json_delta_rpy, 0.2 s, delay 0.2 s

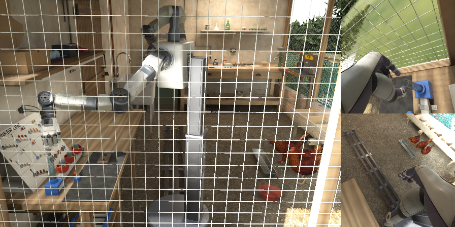R 300 -251 1350, 38 -8 -92, -61 -77 -18, 96, tips 15 -12 123, 21 106 124, 4 106 125, -13 107 122, -28 104 102. L 368 771 1057, 0 0 -100, 65 -76 0, 16, tips 15 -25 125, 15 -69 126, 6 -44 75, -10 -40 66, -21 -39 59. Base. Camera -456 1618 1571, 29 -91 -31, -95 -31 1

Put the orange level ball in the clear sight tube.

{"left": {"position": {"x": -6.6, "y": -33.2, "z": -17.8}, "rotation": {"roll": 4.1, "pitch": -4.5, "yaw": 1.7}, "grip": 0.06, "thumb": {"thumb_x": -0.3, "thumb_y": -1.9, "thumb_z": -0.2}, "index": {"index_x": 0.2, "index_y": 2.4, "index_z": -0.2}}}
